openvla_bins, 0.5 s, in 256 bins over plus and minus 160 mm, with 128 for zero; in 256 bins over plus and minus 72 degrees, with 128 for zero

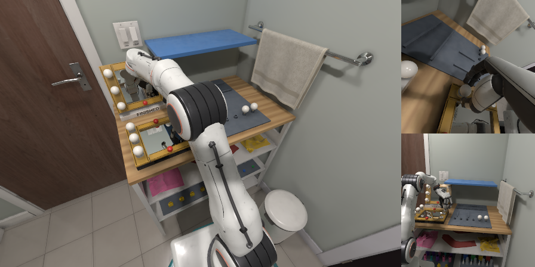R -108 -118 825, 0 71 70, 96 -20 20, 44, tips 17 32 176, 34 97 177, 9 97 178, -14 58 87, -30 57 79. Base. Head -20 45. Camera 584, 0 -71 -71

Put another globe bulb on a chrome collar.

128 115 115 128 127 127 87 130 131 127 128 129 128 128 128 128 127 128 131 128 128 130 128 128 128 128 128
